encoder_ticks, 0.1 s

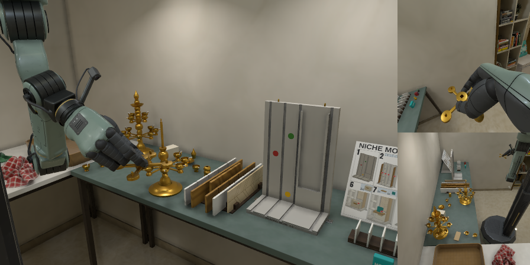R joints 92 8 133 26 -89 41, 213 -499 1237, 70 -17 -70, -24 -97 0, 13, tips 19 33 148, 21 77 150, 8 54 75, -14 51 67. Torso joints 827. Base. Camera -14 -1111 1484, 50 81 -29, 84 -53 -3
3092,2135,3563,2340,1035,2511,13,19,33,148,21,77,150,8,54,75,-14,51,67,827,0,0,2048

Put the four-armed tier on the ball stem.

3092,2135,3563,2340,1034,2511,0,24,71,133,28,41,134,8,53,76,-13,51,68,827,0,0,2102
